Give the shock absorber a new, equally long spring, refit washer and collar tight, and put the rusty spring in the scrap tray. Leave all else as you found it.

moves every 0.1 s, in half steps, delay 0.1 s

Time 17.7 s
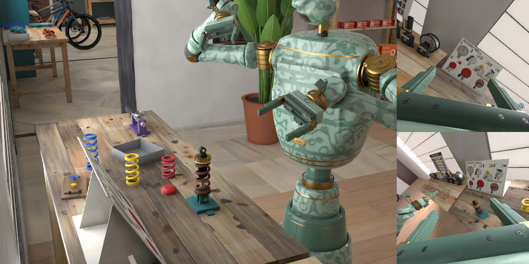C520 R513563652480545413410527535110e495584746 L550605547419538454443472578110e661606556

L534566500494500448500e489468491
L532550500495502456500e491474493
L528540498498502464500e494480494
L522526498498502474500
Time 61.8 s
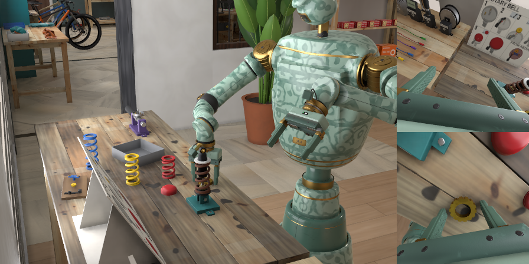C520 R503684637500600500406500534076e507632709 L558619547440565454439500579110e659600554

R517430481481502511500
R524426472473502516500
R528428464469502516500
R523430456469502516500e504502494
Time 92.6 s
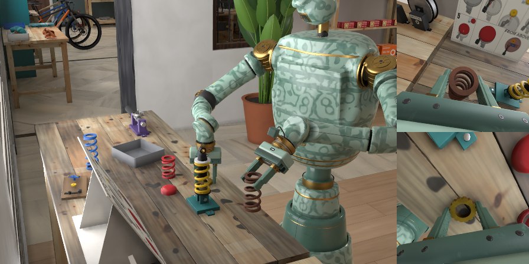C520 R503685637500600500400500504052e504628709 L534645550431560459449500586050e643615559

R500436500500496502500
R500412498500492500500
R498398496500488500500
R499394490500486500500
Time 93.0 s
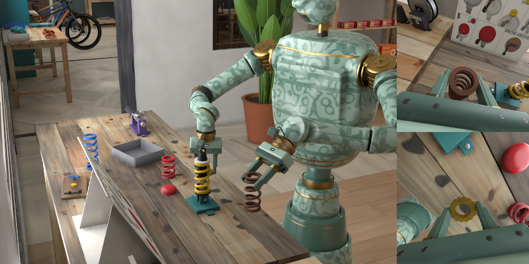C520 R503670636500600500400500500052e499620708 L534645550431560459449500586050e643615559

R499394484502484500500
R498396478502484500500
R498398466502486500500
R497402456500486500500
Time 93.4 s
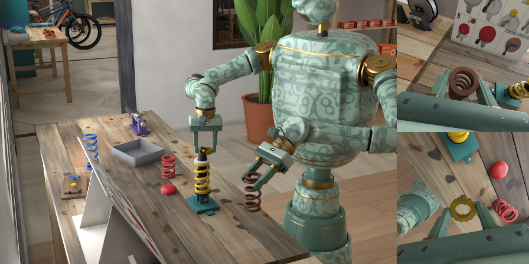C520 R503648632500600500401500488052e495605701 L534645550431560459449500586050e643615559

R496414442500484500500
R497424428500484500500
R496446412500484502500
R495466402498484502500
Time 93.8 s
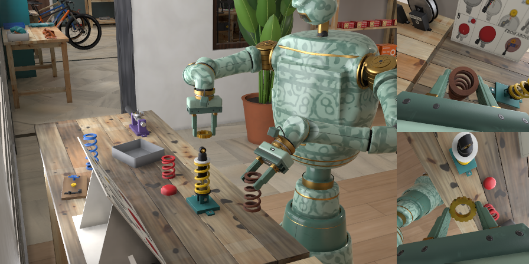C520 R502631619500600500403501477052e498594685 L534645550431560459449500586050e643615559

R495488398498486502500
R496502406498488502500
R497512430498492502500
R499512454
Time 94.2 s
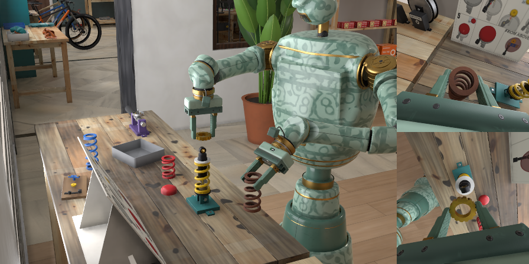C520 R501629598501600501405501467052e511592666 L534645550431560459449500586050e643615559

R499506480
hold
hold
R500502502
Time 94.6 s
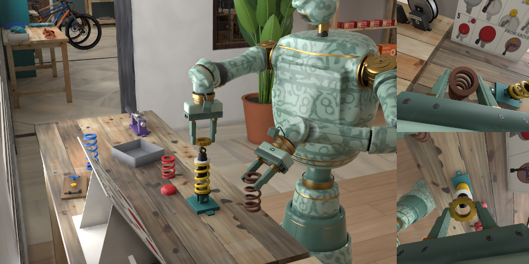C520 R501630594500600500406500467052e514592664 L534645550431560459449500586050e643615559

R500502500
R500512500
R500524502
R502532502500498500500
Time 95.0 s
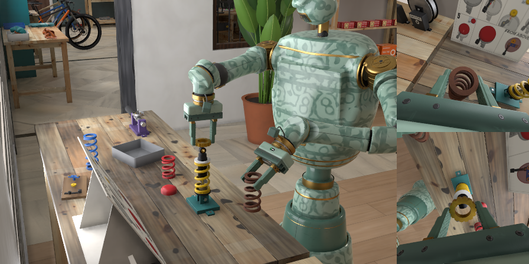C520 R501632594500600500406500467052e514594664 L534645550431560459449500586050e643615559

R500534502
R502532502
R502524502
R500520502
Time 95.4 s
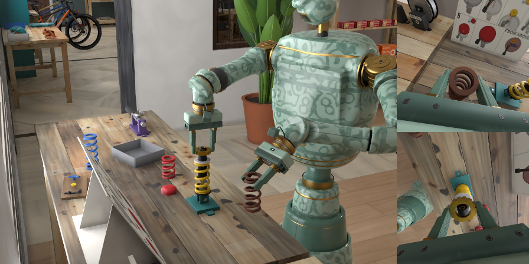C520 R501639594500600500406500466052e514598664 L534645550431560459449500586050e643615559

R500514502
R500510502
R500508502500504500500
R502504500498526498500
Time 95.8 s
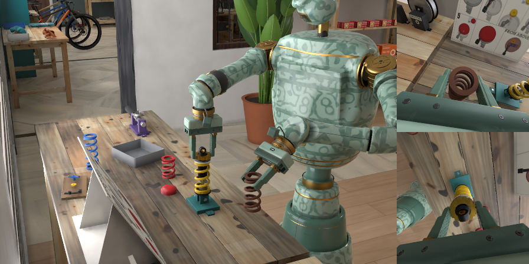C520 R501642594500600500406500467052e514599664 L534645550431560459449500586050e643615559

R502504502498554500500
R502504502498582500500
R502504502498602500500
R502504502498610502500
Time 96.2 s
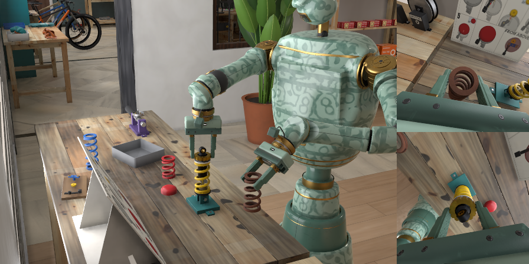C520 R501642594500600500401500511052e514598665 L534645550431560459449500586050e643615559

R502504502498614502500
R502504502498614502500
R502504502498612500500
R502504502498612500500
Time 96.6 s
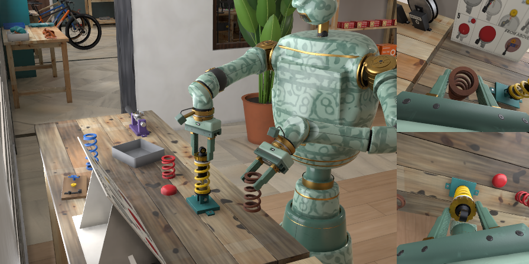C520 R501642594500600500440500580052e513596665 L534645550431560459449500586050e643615559

R502504502498612500500
R502504502498614500500
R502504502498612500500
R502506502498614500500
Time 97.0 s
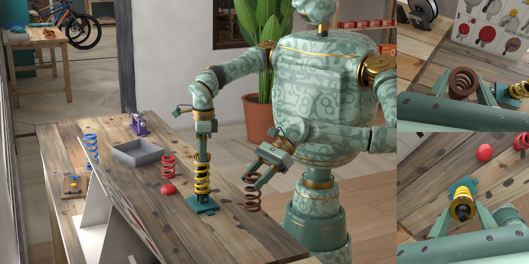C520 R501643594500600500518500598052e512594665 L534645550431560459449500586050e643615559

R502506502498612500500
R502506502498614502500
R502506502498614502500
R502506502498614502500
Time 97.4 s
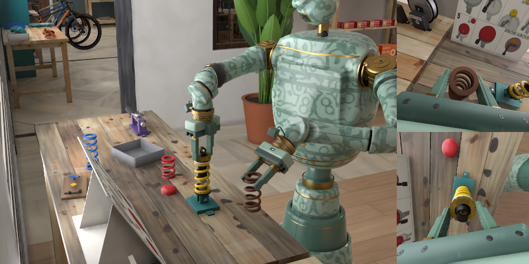C520 R501643594500600500584500553052e512592665 L534645550431560459449500586050e643615559

R502506502498612502500e494482506
R502504502498610502500
R502504502498612502500
R502504502498612502500
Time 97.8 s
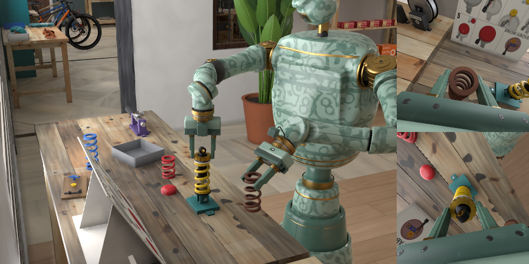C520 R501643594501600500597499475052e511588666 L534645550431560459449500586050e643615559

R502504504498612504500
R502504504498614502500
R502504504500614502500
R500502504500614502500
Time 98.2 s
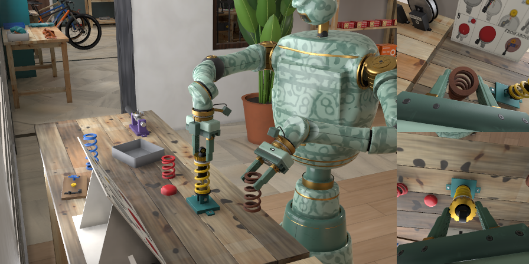C520 R501643594500600499548499412052e511585666 L534645550431560459449500586050e643615559

R500502504500610502500
R500502504500594502500
R500502504500572502510
R500502504500542502509
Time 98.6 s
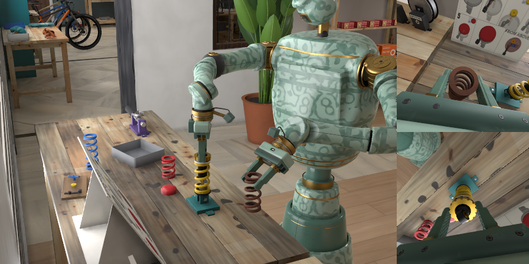C520 R501643594500600500478500403053e511583666 L535645550431560459449500586050e643615559

hold
hold
hold
hold
R502498502500474500500
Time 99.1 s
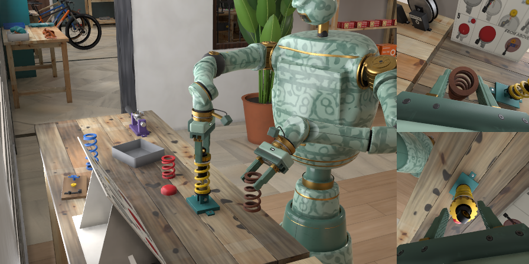C520 R501643594500600500466500406061e511583666 L534645550431560459449500586050e643615559

R502496502500444498500
R502498500500420498500
R502498500502402498500e502508500
R502500502502396500500
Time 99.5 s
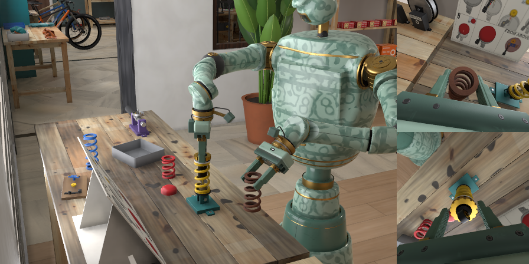C520 R501643594500600500510500401061e511585666 L534645550431560459449500586050e643615559

R500498500502392500500
R500500500502392498500
R502500502502392498500
R502498502502394500500
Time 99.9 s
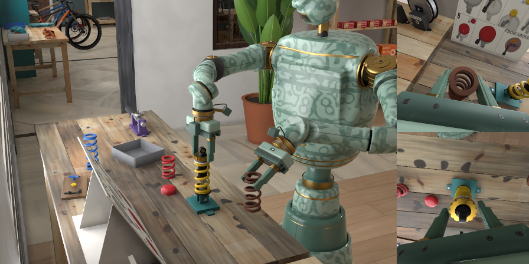C520 R501643594500600500578500438061e511588666 L534645550431560459449500586050e643615559

R500498502502392500500
R502498500502392498500
R502500500502394498500
R500500500500394500500
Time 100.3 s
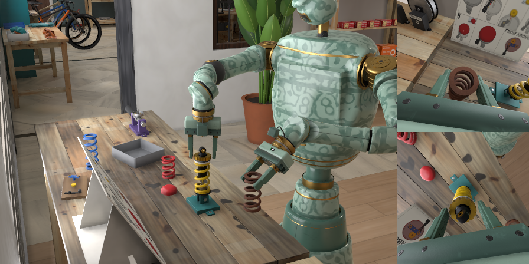C520 R501643594500600500599500513061e512591666 L534645550431560459449500586050e643615559

R500498500500394500500
R500498502502392500500
R502498500502394500500e502504498
R502498500502394500500
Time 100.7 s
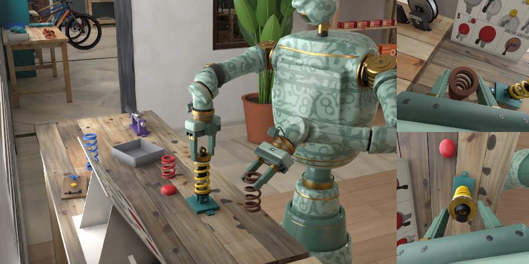C520 R501643594500600500561500579061e512594666 L534645550431560459449500586050e643615559

R500498502502392498500
R500498502502392498500
R502500502500394500500
R502498500500392500500
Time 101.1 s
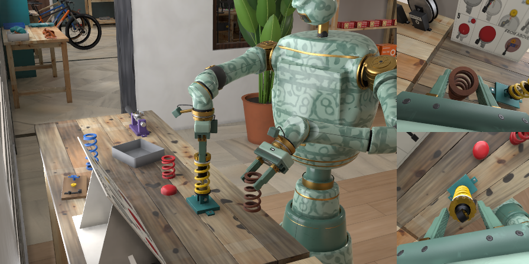C520 R501643594500600500486500599061e513596665 L534645550431560459449500586050e643615559

R500498500502394500500
R500498500502392500500
R502500502502392500500
R502500502502392500500
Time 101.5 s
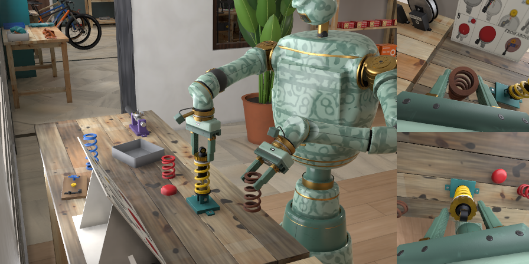C520 R501643594500600500426500567061e513598665 L534645550431560459449500586050e643615559

R502498500502396498500
R500498500502410498500
R500498502500430500500
R502498502500460500500
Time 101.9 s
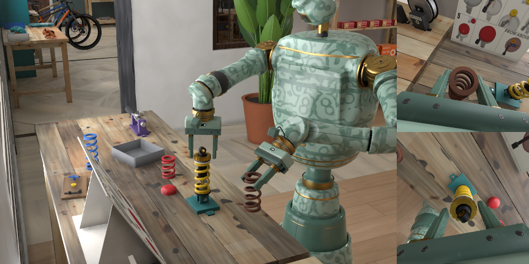C520 R501643594500600500400500493061e515600664 L534645550431560459449500586050e643615559

hold
hold
R500500500500502500484
hold
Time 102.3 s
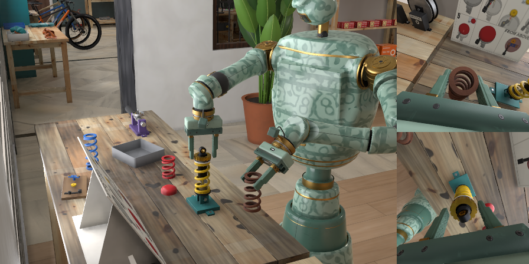C520 R501643594500600500402500481061e515600664 L534645550431560459449500586050e643615559

hold
hold
R502498502500504500500
R502498502498526500490
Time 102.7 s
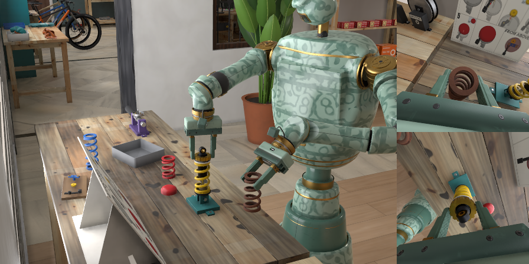C520 R501643594500600500402500483053e515600664 L534645550431560459449500586050e643615559

R502498502498554500500
R502498502498580502500
R502498502498598502500
R504498502498606502500e492484505
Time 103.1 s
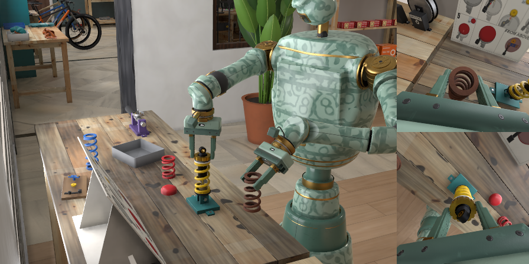C520 R501643594500600500407500536052e514599665 L534645550431560459449500586050e643615559

R504500502498606502500
R504500502498608502500
R504500502498608500500
R504500502498608500500
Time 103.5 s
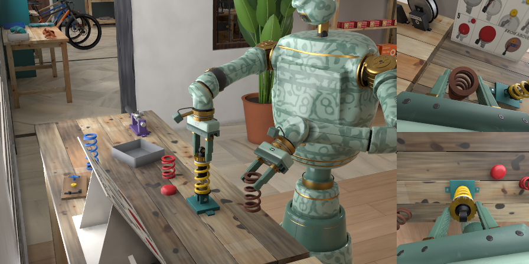C520 R501643594500600500460500592052e513597665 L534645550431560459449500586050e643615559

R504500502498608500500
R504500502498608500500
R504500502498608500500
R504500502496608500500
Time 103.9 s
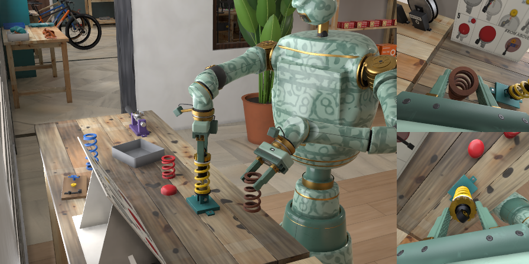C520 R501643594500600501538499593052e513594665 L534645550431560459449500586050e643615559

R504500502496608502500
R504500502496606502500
R504500502496608502500
R502500502498606502500
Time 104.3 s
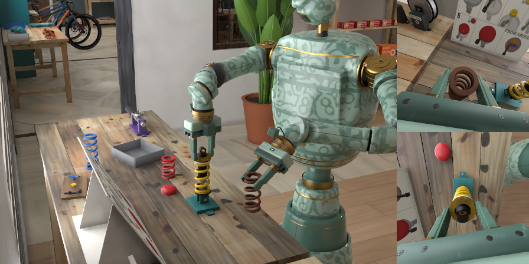C520 R501643594500600500592500538052e512592666 L534645550431560459449500586050e643615559

R502500502498608502500
R502500502498606502500e496480502
R502500502498608504500
R502500502498608504500
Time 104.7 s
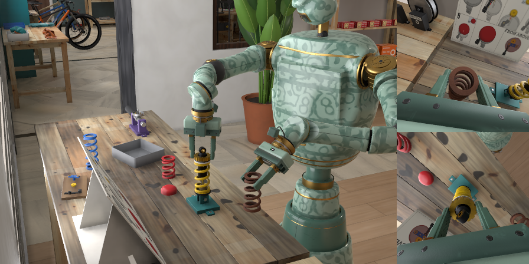C520 R501643594501600500592499461052e511588666 L534645550431560459449500586050e643615559

R502500502498608502500
R502500502500608502500
R502500504500608502500
R502500504500608502500
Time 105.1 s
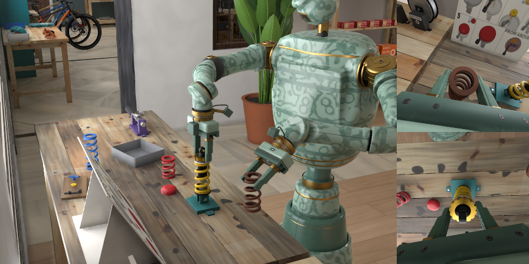C520 R501643594500600500536500407052e511586666 L534645550431560459449500586050e643615559

R500500504500604502500
R500502504500592502500
R500502504500570502510
R500502504500540502509
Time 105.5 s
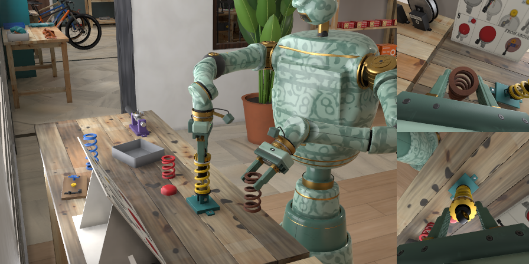C520 R501643594500600500472500404062e511583665 L535645550431560459449500586050e643615559

hold
hold
hold
hold
R502496502500472500500
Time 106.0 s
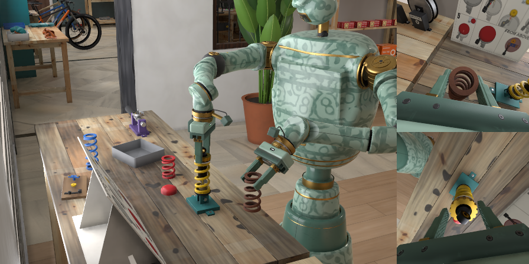C520 R501643594500600500465500406061e511583666 L534645550431560459449500586050e643615559

R502496502500444498500
R502498500500418498500e498506502
R500500500502402498500
R500498500502396500500
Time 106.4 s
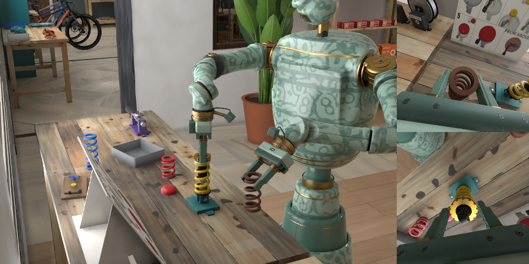C520 R501643594500600500521500402061e511585666 L534645550431560459449500586050e643615559

R502498500502394500500
R502498502502394498500
R502500502502392498500
R500498500500392498500
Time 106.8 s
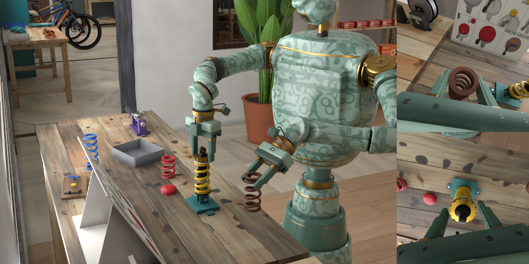C520 R501643594500600500584500446061e511588666 L534645550431560459449500586050e643615559

R500500500500392500500
R500498502502394500500
R502498502502394500500
R502498500502392500500
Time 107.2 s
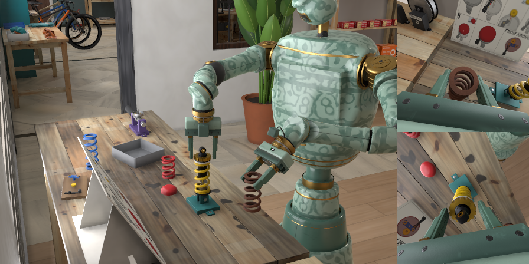C520 R501643594500600500597500523061e511592666 L534645550431560459449500586050e643615559

R502500500502394500500
R500500502502394500500e500504500
R500498502502392500500
R500498502502394498500
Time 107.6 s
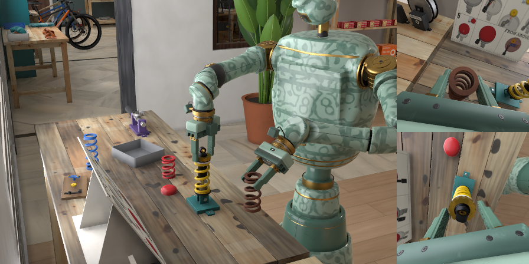C520 R501643594500600500552500585061e512593666 L534645550431560459449500586050e643615559

R502498500502394498500
R502498500502392500500
R502498500500392500500
R500498502500392500500
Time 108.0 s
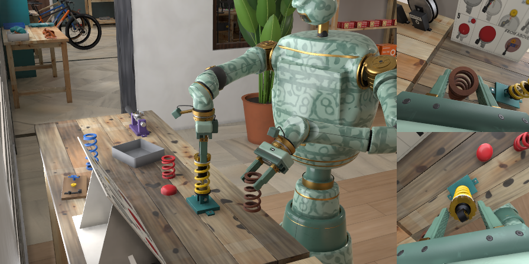C520 R501643594500600500476500597061e513596665 L534645550431560459449500586050e643615559

R500500502502392500500
R500498500502392500500
R502498500502394498500
R502498502502392498500
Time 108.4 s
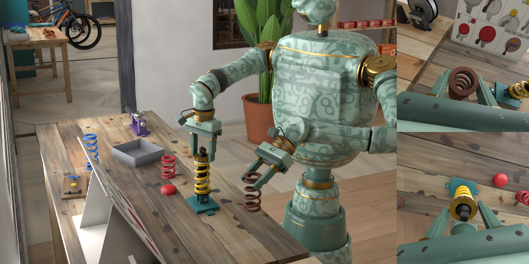C520 R501643594500600500414500551061e514599665 L534645550431560459449500586050e643615559

R500500502502396500500
R500500500500410500500
R502498500500430500500
R502498502500462500500
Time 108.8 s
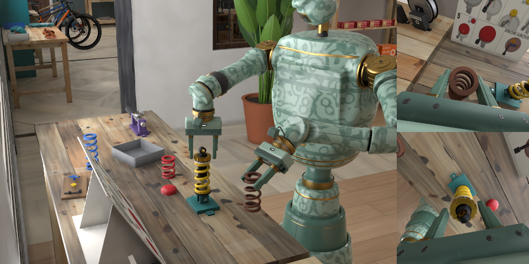C520 R501643594500600500401500487061e515601664 L534645550431560459449500586050e643615559

hold
hold
R500498500500500500484
hold
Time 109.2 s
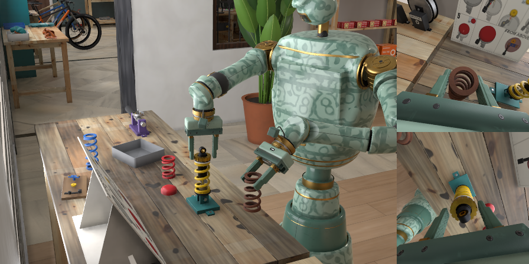C520 R501643595500600500402500481053e515601664 L534645550431560459449500586050e643615559

hold
hold
R504498500500504500500
R504498500500526500490
R504498500498554500500
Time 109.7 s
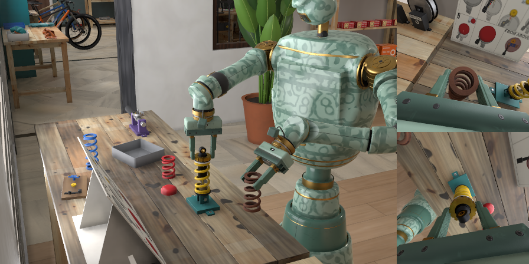C520 R501643595500600500401500489053e515600664 L534645550431560459449500586050e643615559

R504498500498582500500
R504498500498600500500
R504498500498606502500
R504498500498610502500e494486504
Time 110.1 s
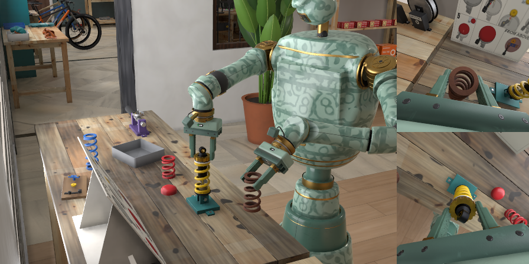C520 R501643595500600500410500544053e514599664 L534645550431560459449500586050e643615559

R504498500498610502500
R502498500498610502500
R502500502498608502500
R502500502498608502500
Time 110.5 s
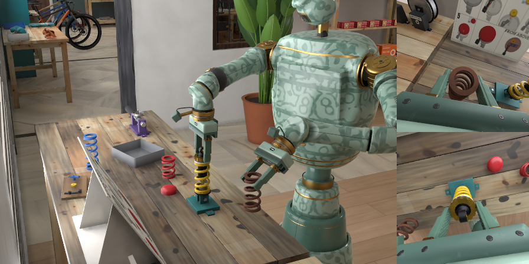C520 R501643594500600500469500595053e513597665 L534645550431560459449500586050e643615559

R504500502498608500500
R504500502496610500500
R504500502496608502500
R502500502496606502500
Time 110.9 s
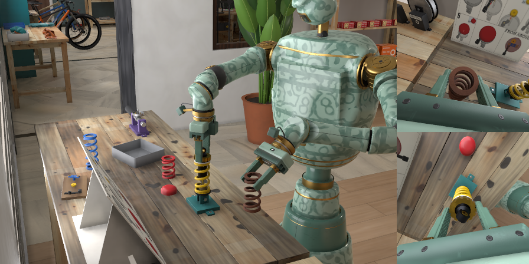C520 R501643594500600501555499584053e512594665 L534645550431560459449500586050e643615559

R502500502496608502500e492482505
R502500502496608502500
R502500502496608502500
R502500502498608502500
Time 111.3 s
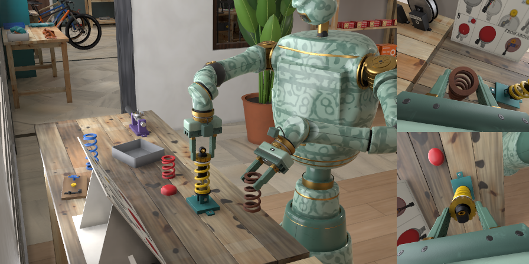C520 R501643594500600500598500519053e512591666 L534645550431560459449500586050e643615559

R502500504498608502500
R502500504498608504500
R502500504500606504500
R502500504500606502500
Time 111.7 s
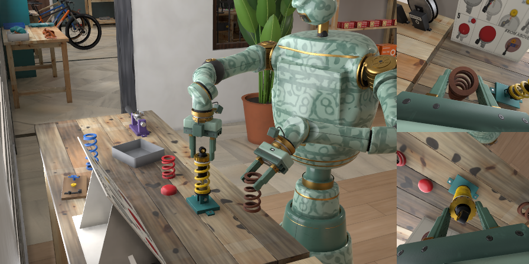C520 R501643594501600500582499443053e511588666 L534645550431560459449500586050e643615559

R502500504500606502500
R502500504500608504500
R502500504500608502500
R502500504500604502500
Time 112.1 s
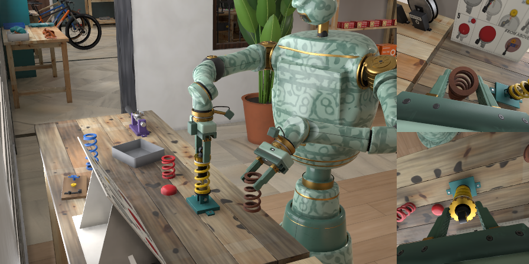C520 R501643594500600500518500402053e511586666 L534645550431560459449500586050e643615559

R502500504500592502500e502480498
R502500504500570502510
R502500504500538500509
hold
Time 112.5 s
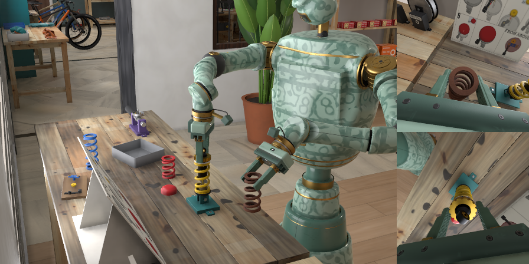C520 R501643594500600500466500406062e511583666 L534645550431560459449500586050e643615559

hold
R500498502500500502500
hold
hold
